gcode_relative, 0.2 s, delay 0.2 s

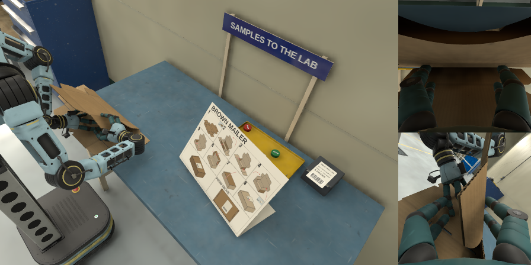R 329 -114 81, -15 98 -14, 70 21 68, 64, tips 18 -38 131, 19 42 131, -19 44 131, -19 -38 131. L 332 9 28, 90 1 -44, -1 100 0, 112, tips 18 66 131, 19 -67 130, -19 -66 131, -19 66 131. Base. Camera 18 -972 956, 51 45 -73, 71 -70 6

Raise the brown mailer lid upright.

T1 G91 G1 X12.0 Y2.2 Z15.9 A1.8 B7.2 C-2.3 S57.2
T1 M100 (index) 0.0 -1.2 0.9
T1 M100 (middle) 0.0 -2.6 0.0
T2 G91 G1 X0.0 Y0.0 Z0.0 A0.0 B0.0 C0.0 S101.1
